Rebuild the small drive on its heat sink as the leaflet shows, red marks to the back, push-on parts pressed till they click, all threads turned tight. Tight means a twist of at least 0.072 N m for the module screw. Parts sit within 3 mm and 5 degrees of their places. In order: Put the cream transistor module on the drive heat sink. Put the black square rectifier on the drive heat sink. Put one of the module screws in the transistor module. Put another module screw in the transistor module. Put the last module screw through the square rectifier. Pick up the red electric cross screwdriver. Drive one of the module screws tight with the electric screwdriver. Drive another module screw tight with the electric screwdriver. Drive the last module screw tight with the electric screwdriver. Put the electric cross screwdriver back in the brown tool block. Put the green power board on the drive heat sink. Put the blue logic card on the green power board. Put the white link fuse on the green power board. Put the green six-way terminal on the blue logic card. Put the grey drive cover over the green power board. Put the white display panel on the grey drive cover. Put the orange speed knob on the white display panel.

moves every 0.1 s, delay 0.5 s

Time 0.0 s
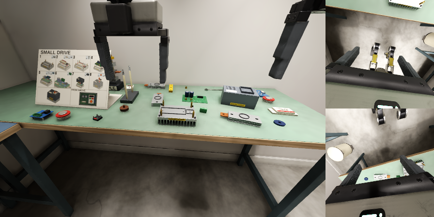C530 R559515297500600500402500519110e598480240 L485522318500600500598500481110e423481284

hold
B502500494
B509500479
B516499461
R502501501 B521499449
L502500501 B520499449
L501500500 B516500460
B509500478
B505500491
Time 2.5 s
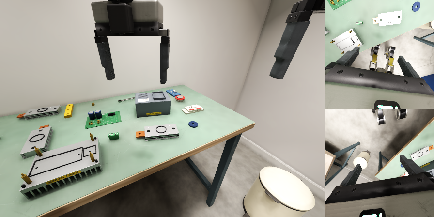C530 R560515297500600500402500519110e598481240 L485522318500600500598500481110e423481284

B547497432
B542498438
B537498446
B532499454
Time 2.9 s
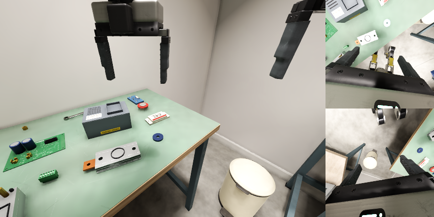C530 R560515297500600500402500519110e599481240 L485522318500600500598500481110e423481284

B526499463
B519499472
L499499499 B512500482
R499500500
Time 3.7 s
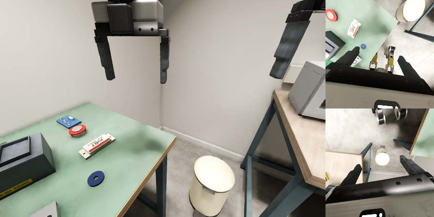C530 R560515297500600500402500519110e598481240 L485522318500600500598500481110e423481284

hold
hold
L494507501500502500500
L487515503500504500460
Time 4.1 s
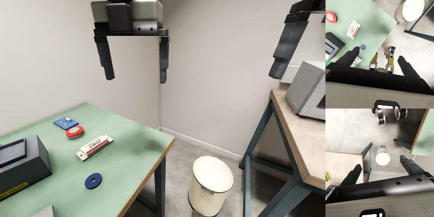C530 R559515297500600500402500519110e598481240 L485522318500600500598500481110e423481284

L477524505500506500460
L470531506500508500460
L466537507500510500500e467521500
L464539507500510500500e468523498
L464539507500510500500e469525497
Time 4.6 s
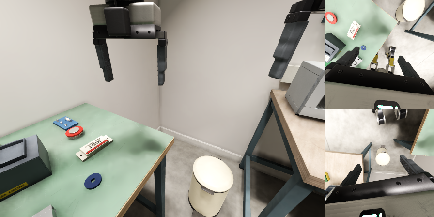C530 R559515297500600500402500519110e598481240 L482525319500600500598500478101e420483285

L464539507500511500500e470527497
L464539507500511500500e471529496
L465538507500510500500e472536497
L467535507500509501500
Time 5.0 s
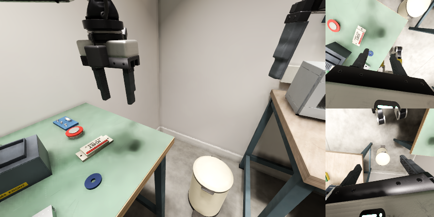C530 R559515297500600500402500519110e598481240 L469540321500600500594500465061e406492285

L470532506500508501500
L479528504500506500500
L487524502500504500500e490520498
L494518501
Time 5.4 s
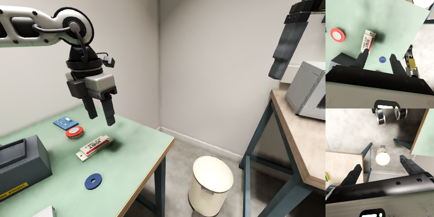C530 R559516297500600500402500519110e598481240 L453557324501600500587499451061e394505284

L498512500
L500506500
hold
hold
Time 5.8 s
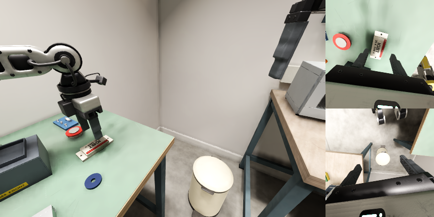C530 R559515297500600500402500519110e598481240 L444569326500600500582500443061e387515281

hold
L500507500
L501514500
L501518500
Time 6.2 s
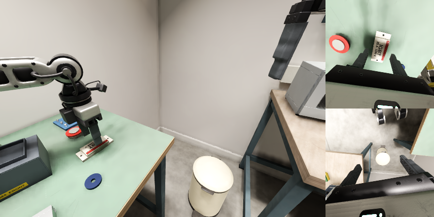C530 R559516297500600500402500519110e598481240 L443573326500600500582500443061e386517282

L500518500
L500514499
L500509500
L500505500
hold
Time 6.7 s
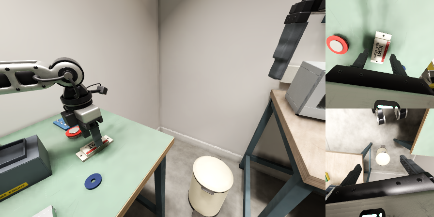C530 R559516297500600500402500519110e598481240 L443577326500600500582500443061e386519282

hold
L500499500500500500474
hold
hold
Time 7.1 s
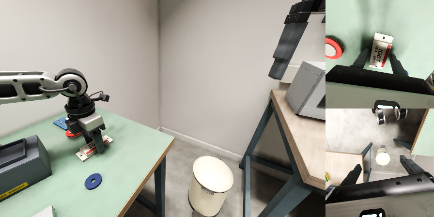C530 R559516297500600500402500519110e598481240 L443582326500600500582500443061e386520283

hold
hold
hold
L500492500
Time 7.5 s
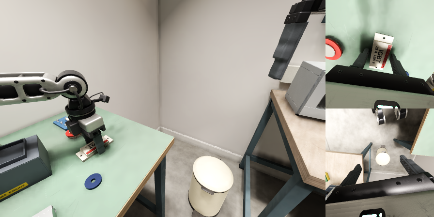C530 R559516297500600500402500519110e598481240 L443582326500600500582500443044e386520283

L501483500
L503474499500498500500
L506470497500495500500
L511475494500485500500e506486501
L516483492500474500500e508485503
L520488489500469500500e510486505
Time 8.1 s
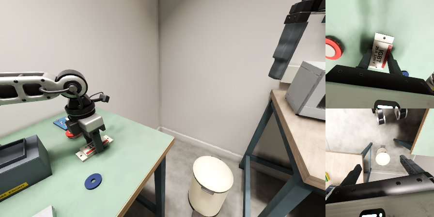C530 R559516297500600500402500519110e598481240 L443579326500600500582500443044e386520282

L522489488500469500500e511486506
L522490488500468500500e512485506
L522490489500468500500e512485505
L522490489500468500500e513485505
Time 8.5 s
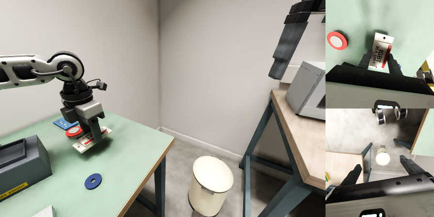C530 R559515297500600500402500519110e598481240 L447569324500600500590500456044e389514283

L522490489500468499500e514484504
L522490488500468499500e514482503
L521490488500468500500e515483503
L519491490500471500500e515484502
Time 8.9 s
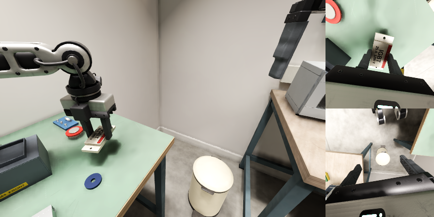C530 R559515297500600500402500519110e598481240 L456565319500600500600500502044e393508285

L517492491500475500500e513486500
L514493493500479499500e511488500
L511494494500483499500e509490499
L508496496500488500500
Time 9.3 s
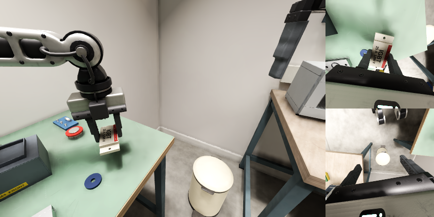C530 R559515297500600500402500519110e598481240 L465561315500600500588500547044e400501287

L505498497499493500500
L502498499
L500499500500499500500
hold
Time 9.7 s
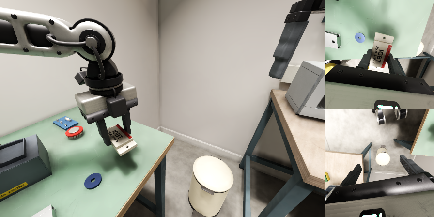C530 R559515297500600500402500519110e598480240 L472558311500600500567500574044e405495287

hold
B499500500
B490500500
B476500500
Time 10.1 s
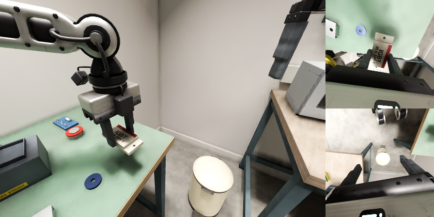C530 R559515297500600500402500519110e598481240 L474557310500600499560500580044e406494287

B460500501
L500498498 B450500501
B448500500
B453500500
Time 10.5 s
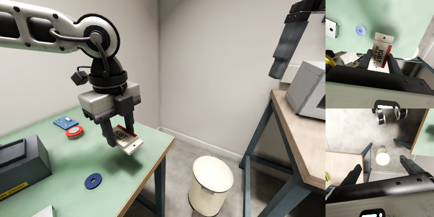C530 R559516297500600500402500519110e598480239 L474557310500600499559500580044e406494286

B465500500
B481500500
B500500497
B519500488
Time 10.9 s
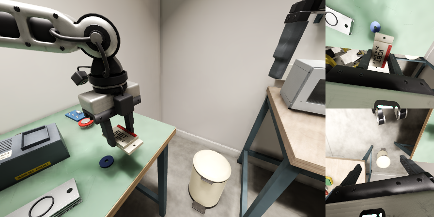C530 R559515297500600500402500519110e598481240 L474557310500600500559500580044e406494287

B536499477
B548499468
L501500501 B553498464
B551498464
